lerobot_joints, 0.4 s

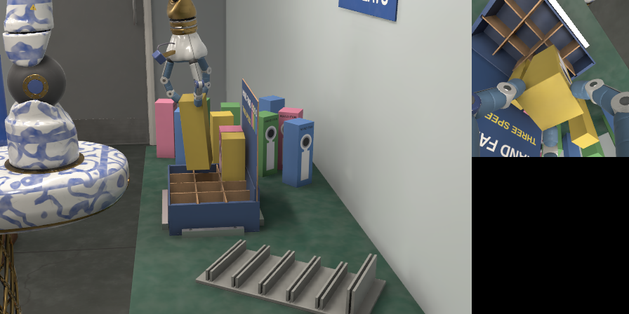R joints -4 -2 12 127 5 49 -91, 381 110 275, 10 9 -99, -24 97 7, 58, tips 0 -38 146, 28 16 146, -35 20 146. Torso joints 580. Base. Camera 244 -1251 569, 17 94 -31, 98 -17 0
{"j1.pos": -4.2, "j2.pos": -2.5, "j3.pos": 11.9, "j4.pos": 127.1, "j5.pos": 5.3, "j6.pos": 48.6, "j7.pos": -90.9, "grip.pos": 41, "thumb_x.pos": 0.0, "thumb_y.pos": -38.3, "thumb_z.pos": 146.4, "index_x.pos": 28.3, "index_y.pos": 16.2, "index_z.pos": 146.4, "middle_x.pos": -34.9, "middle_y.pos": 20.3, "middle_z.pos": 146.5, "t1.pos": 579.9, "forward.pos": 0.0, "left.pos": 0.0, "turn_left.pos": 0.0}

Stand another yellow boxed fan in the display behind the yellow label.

{"j1.pos": -3.4, "j2.pos": -0.9, "j3.pos": 10.2, "j4.pos": 128.7, "j5.pos": 5.7, "j6.pos": 44.6, "j7.pos": -106.2, "grip.pos": 30, "thumb_x.pos": 0.0, "thumb_y.pos": -29.2, "thumb_z.pos": 144.4, "index_x.pos": 23.0, "index_y.pos": 12.4, "index_z.pos": 145.0, "middle_x.pos": -23.9, "middle_y.pos": 10.7, "middle_z.pos": 143.4, "t1.pos": 580.0, "forward.pos": -0.1, "left.pos": 0.0, "turn_left.pos": 0.0}
